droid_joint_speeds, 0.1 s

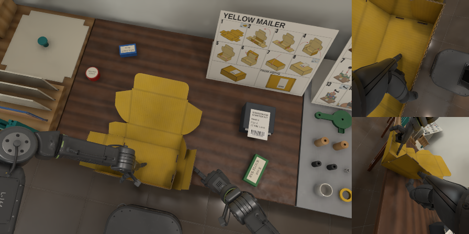R joints 66 79 -101 120 65 -22 -13, 413 -260 867, 17 -5 -98, 53 84 5, 0, tips 36 68 75, 25 124 77, 5 30 61, -7 28 55, -17 29 51. L joints 88 17 -125 100 85 -58 55, 362 53 824, -59 32 -74, -65 36 67, 52, tips 7 -14 103, 24 -127 72, 4 -30 60, -8 -28 54, -17 -29 51. Torso joints 759. Base. Camera 342 -141 1830, 28 6 -96, 20 -98 0

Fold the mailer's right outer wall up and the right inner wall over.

[0.00, 0.00, 0.00, 0.00, 0.00, 0.00, 0.00, 1.00, 0.000, 0.000, 0.000, -0.010, 0.015, -0.009, 0.000, 0.000, 0.000, 0.000, 0.000, 0.000, 0.000, 0.000, 0.000, 0.00, 0.00, 0.00, 0.00, 0.00, 0.00, 0.00, 0.54, 0.000, 0.000, 0.000, 0.000, 0.000, 0.000, 0.000, 0.000, 0.000, 0.000, 0.000, 0.000, 0.000, 0.000, 0.000, 0.000, 0.000, 0.000, 0.00]
